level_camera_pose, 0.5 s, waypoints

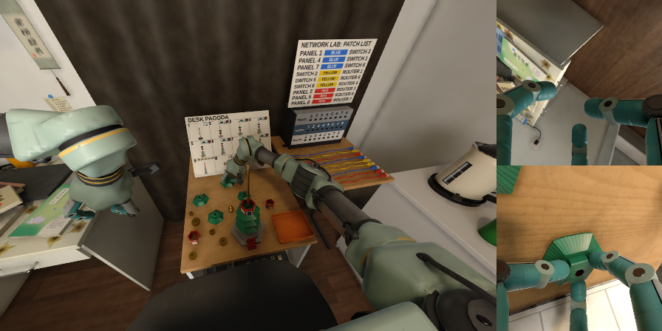R -99 589 573, -42 90 13, -86 -44 26, 25, tips 0 -20 134, 19 9 149, -19 10 149. L -320 324 227, -48 87 15, 83 50 -25, 41, tips 0 14 133, 31 -18 147, -31 -17 147. Base. Camera 613, 0 66 75, 100 0 0
R475647393458590513414456526025t500500500i500500500m500500500 L420581307452587515583550475041t500500500i500500500m500500500 B500500500

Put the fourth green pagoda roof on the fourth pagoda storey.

R475644393458590512414456526010t500501499i491497497m508497497 L420581307452587515583550475040t500499500
